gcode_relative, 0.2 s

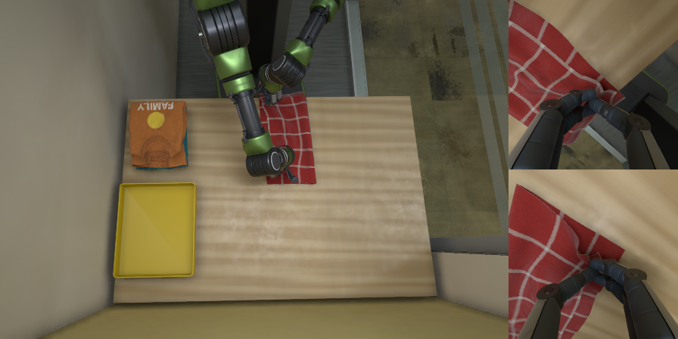R 592 -57 35, 3 -1 -100, 46 -89 2, 0, tips 0 -3 141, 12 4 145, -12 5 145. L 339 -44 37, 15 -2 -99, -86 -50 -12, 0, tips 0 3 141, 12 -5 145, -12 -2 143. Base. Camera 820 -185 1093, -22 5 -97, 16 99 1

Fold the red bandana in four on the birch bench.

T1 G91 G1 X0.2 Y-1.6 Z-0.6 A0.0 B-0.1 C0.1 S0.0
T2 G91 G1 X0.5 Y-2.5 Z-1.7 A0.0 B0.2 C-0.5 S0.0
